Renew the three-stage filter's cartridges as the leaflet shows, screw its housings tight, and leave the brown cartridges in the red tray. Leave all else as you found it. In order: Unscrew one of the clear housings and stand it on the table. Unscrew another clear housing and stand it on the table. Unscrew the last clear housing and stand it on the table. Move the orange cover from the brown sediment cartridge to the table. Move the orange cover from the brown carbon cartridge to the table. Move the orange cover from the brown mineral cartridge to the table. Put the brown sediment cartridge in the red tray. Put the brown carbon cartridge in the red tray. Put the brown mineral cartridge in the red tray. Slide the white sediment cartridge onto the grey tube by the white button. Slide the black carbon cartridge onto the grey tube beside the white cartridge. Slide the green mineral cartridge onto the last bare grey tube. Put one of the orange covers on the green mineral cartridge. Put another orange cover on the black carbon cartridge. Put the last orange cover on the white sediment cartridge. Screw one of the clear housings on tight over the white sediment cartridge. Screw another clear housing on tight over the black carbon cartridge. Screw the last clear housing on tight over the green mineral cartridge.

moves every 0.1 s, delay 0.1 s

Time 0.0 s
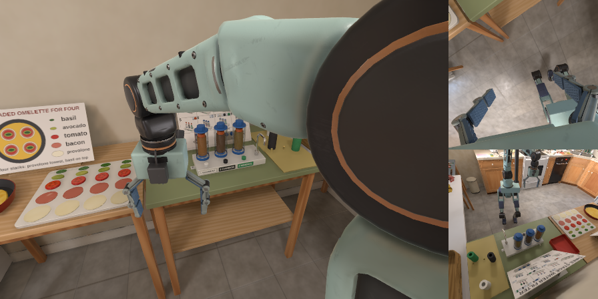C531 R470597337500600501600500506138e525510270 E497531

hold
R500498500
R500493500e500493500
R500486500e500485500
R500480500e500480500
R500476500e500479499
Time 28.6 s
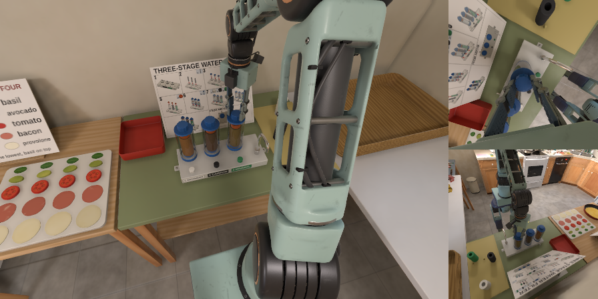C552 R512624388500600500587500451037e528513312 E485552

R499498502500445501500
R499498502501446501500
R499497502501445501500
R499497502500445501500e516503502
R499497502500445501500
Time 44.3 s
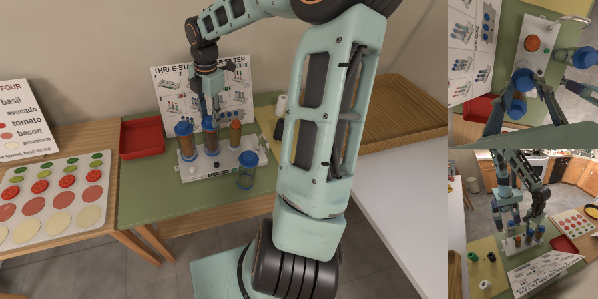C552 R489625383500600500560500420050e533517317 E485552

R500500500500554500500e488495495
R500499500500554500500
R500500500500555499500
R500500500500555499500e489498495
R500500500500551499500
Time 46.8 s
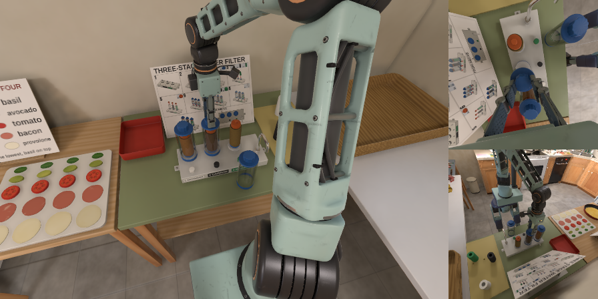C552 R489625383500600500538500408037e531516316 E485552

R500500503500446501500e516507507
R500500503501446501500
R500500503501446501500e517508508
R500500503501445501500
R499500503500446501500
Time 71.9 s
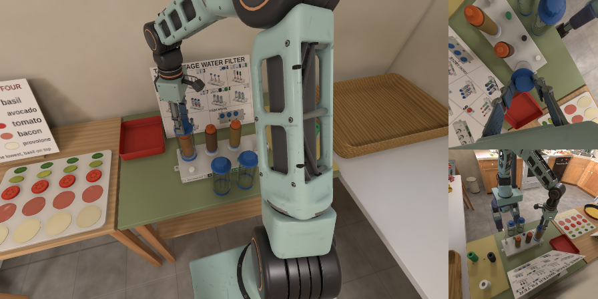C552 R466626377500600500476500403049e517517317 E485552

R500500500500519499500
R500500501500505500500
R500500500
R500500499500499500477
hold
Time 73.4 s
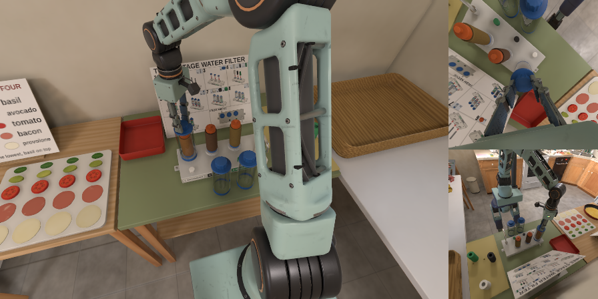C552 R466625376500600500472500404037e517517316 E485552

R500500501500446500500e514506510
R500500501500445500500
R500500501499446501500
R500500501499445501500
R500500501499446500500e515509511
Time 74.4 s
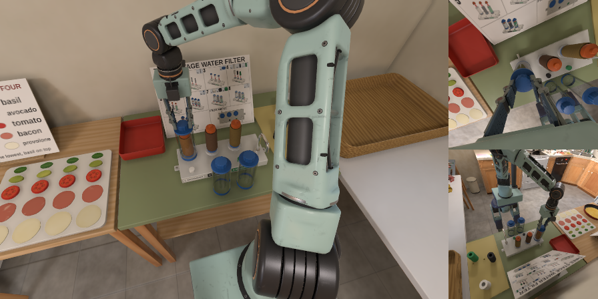C552 R466625377500600500598500521037e531524326 E485552

R500500501500445501500e515514513
R500500501500445501500
R499500501499446501500
R499500501499445501500e513518513
R499500501499445501500
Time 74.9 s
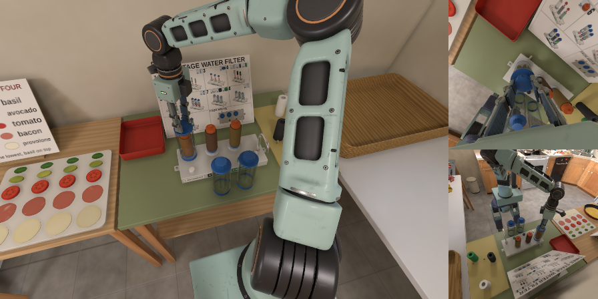C552 R466625377501600501530499595037e538532332 E485552

R500500501499445501500e512519512
R499500501499446500500
R499500501499445500500e509520512
R499500501499445500500
R499500501499446500500
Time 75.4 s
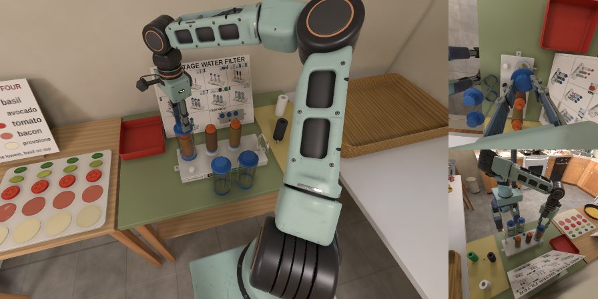C552 R466625376500600501441499581037e544541338 E485552

R499500501499445500500e505519510
R499500501499446500500
R499500501500446500500e503518509
R499500501500445500500
R499500501500446500500e502516507
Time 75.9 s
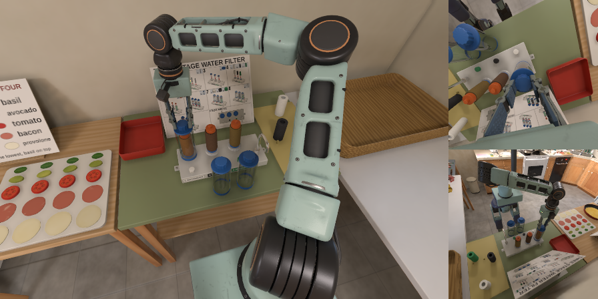C552 R466625376500600500402500479037e547551343 E485552

R499500501501445500500
R500500501501457500500e502513505
R500500501501479500500
hold
hold
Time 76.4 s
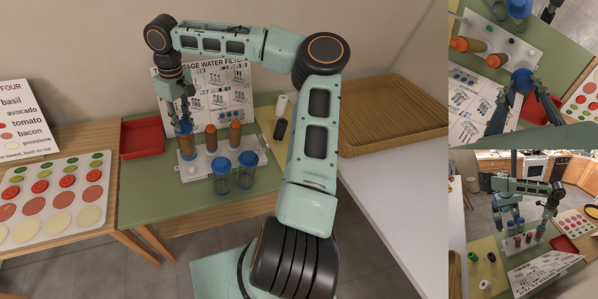C552 R466625376500600500447500415037e548558346 E485552

R500500501500501500512
hold
hold
hold
hold
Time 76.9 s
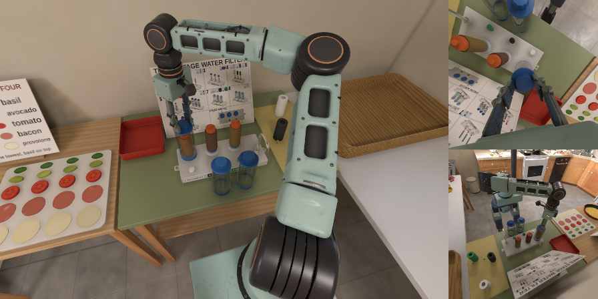C552 R466625377500600500447500415049e548558346 E485552

R499500499500505500500
R499500500500513500500
R500500500500530500500
R500500500500546500500e499488495
R500500499500553500500
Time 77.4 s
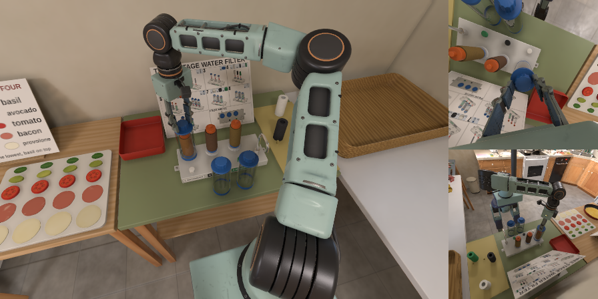C552 R466625377500600500428500430049e548555345 E485552

R500500500500555500500e497484493
R500500500500555500500
R500500500500554500500e495484492
R500500500500555500500
R500499500500554500500e494484492
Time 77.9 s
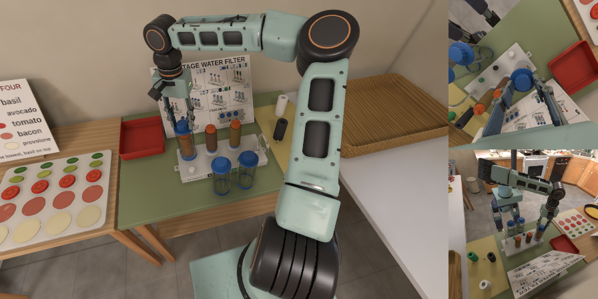C552 R466625377500600500404500527049e546546341 E485552

R500499500500555499500
R500500500500555500500e492484491
R500500500500554500500
R501500499500554500500
R500500500500554500500e491484490
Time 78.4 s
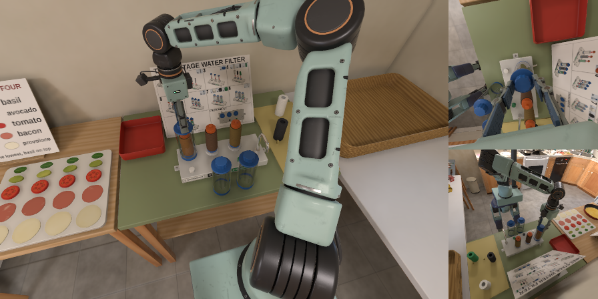C552 R466625377500600500474500597049e542537336 E485552

R500500500500554500500
R500500500500554500500e489486489
R500499499500555500500
R500500500500555500500
R500500500500555500500e487488490
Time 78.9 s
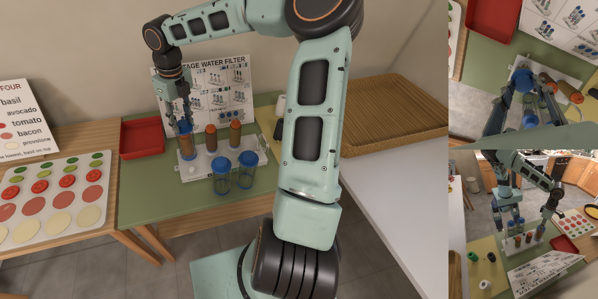C552 R466625376500600500570500571049e536528330 E485552

R500500500500555500500
R501500500500554500500
R500499500500554500500e487491490
R499499500500554500500
R500500500500555500500
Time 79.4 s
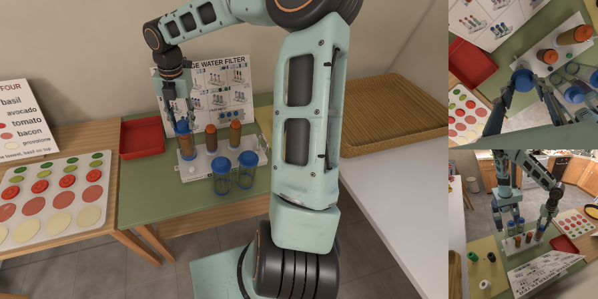C552 R466625377500600500597500476049e528522324 E485552

R500500500500555499500e488493492
R500500500500554499500
R500500501500554500500
R500500499501554500500
R500500500501555499500e489495492
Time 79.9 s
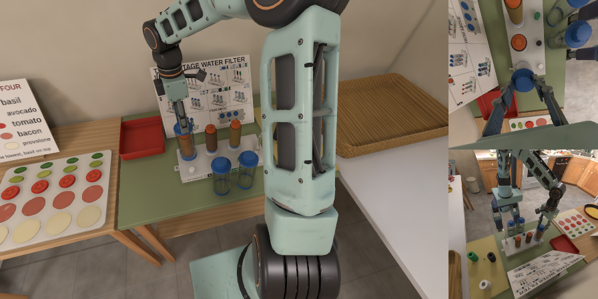C552 R466625377500600500527500404049e521518319 E485552

R500500500500555499500
R501500500500551500500
R500499500500532500500
R500499500500511500500
hold
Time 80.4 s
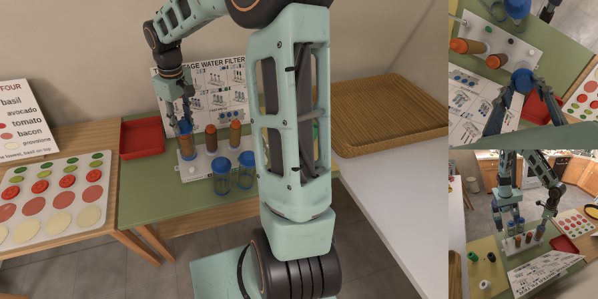C552 R466625377500600500442500418049e515516315 E485552

R500501500500500500477
hold
hold
hold
hold
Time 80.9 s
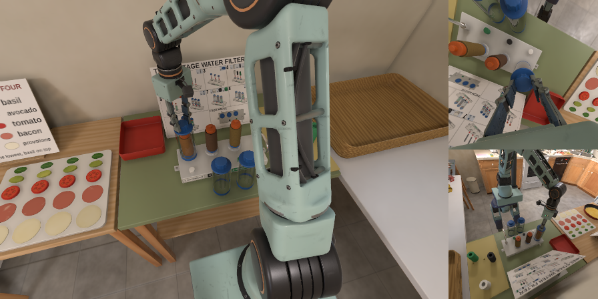C552 R466625377500600500441500419038e515516315 E485552

hold
R501500500500499500500
R501500500500494500500
R501500500500487500500
R500500500500470500500
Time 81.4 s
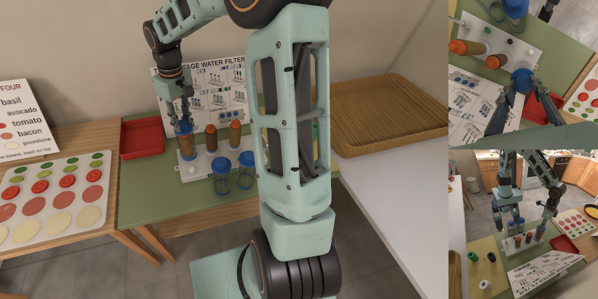C552 R466625377500600500442500418037e515516315 E485552

R500499500500453500500e512504507
R501499500500446500500
R501499500500446501500
R501499501500445501500e514505509
R501499501500446500500
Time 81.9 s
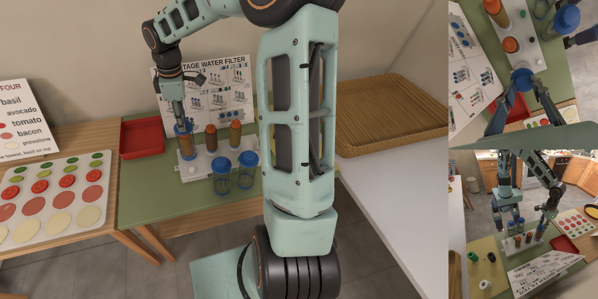C552 R466624376500600500523500403037e521518318 E485552

R501499501500445500500
R500499501500445500500e515508511
R500498501500446500500
R500498502499446500500
R500498502499446500500e514512512
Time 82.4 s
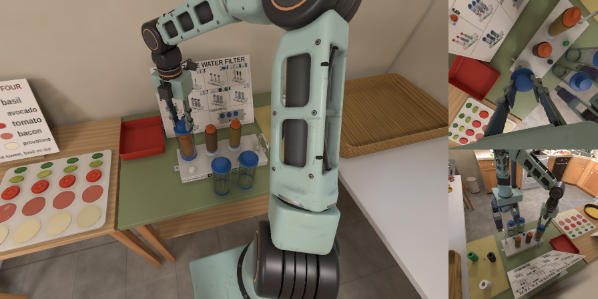C552 R466625376500600501596500471037e528522323 E485552

R500498502500445500500
R500498502500445501500
R499498502500445501500e514513512
R499498501500446501500
R499497501500445501500e514516512
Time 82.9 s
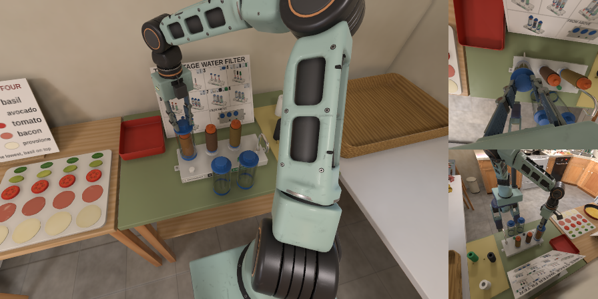C552 R466624376501600500574499567037e535528329 E485552

R499497501499445501500
R499497501499445501500
R499497501499446501500e511517512
R499497501499446501500
R499497501499445501500e509519512
